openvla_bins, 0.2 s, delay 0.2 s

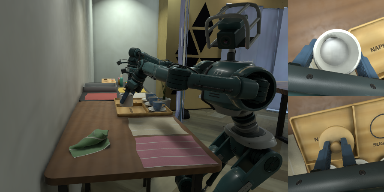R -96 -60 1382, -20 96 17, -21 -22 95, 20. L -96 20 1177, -48 80 35, 37 -18 91, 71. Base. Camera 1185, 2 -98 -21

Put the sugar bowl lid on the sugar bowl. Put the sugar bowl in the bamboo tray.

128 128 128 128 128 128 2 128 128 128 128 128 128 142 125 102 127
